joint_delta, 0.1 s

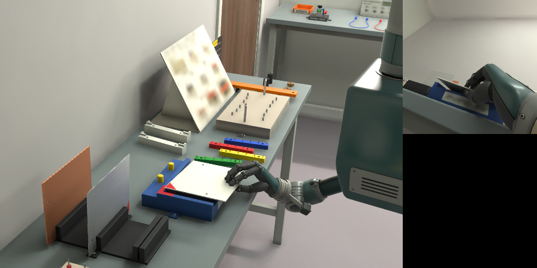R joints -3 39 -22 67 5 76 42, 450 -222 51, 65 75 -13, 16 3 99, 0, tips 15 39 124, 22 51 124, 4 52 125, -13 52 122, -27 50 109. Torso joints 735. Base. Camera -92 982 815, 43 -80 -43, -87 -49 4

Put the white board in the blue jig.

R510491493485495501500501t500532484i498484492m501493496r501495498l500499500 B500500500
